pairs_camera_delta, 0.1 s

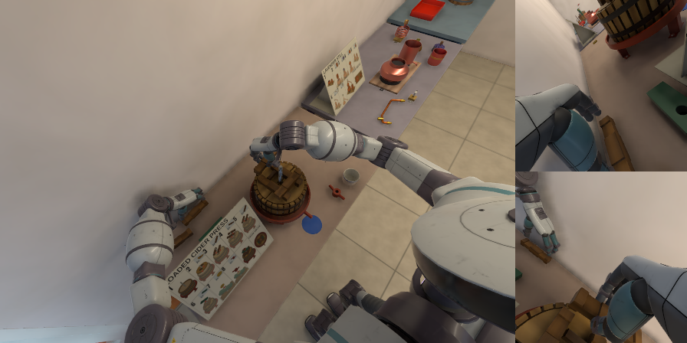R 27 -43 987, 10 49 87, -82 -45 35, 24, tips 22 36 153, 29 80 154, 6 80 155. L -316 171 1133, -2 44 90, -63 69 -36, 112, tips 21 9 153, 30 -124 155, 6 -124 155. Base. Camera 1104, -6 -53 -85

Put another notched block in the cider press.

R: position x=-2 y=+30 z=-8 rotation rx=+1.0 ry=+2.5 rz=+3.9 grip=-15 thumb thumb_x=+2 thumb_y=+27 thumb_z=-9 index index_x=+0 index_y=-18 index_z=-6 middle middle_x=+0 middle_y=-10 middle_z=-4 | L: position x=-4 y=+3 z=+5 rotation rx=-0.1 ry=-0.4 rz=+0.4 index index_x=+0 index_y=+0 index_z=+0 middle middle_x=+0 middle_y=+0 middle_z=+0 | base forward=+0 left=+0 turn_left=+0.0
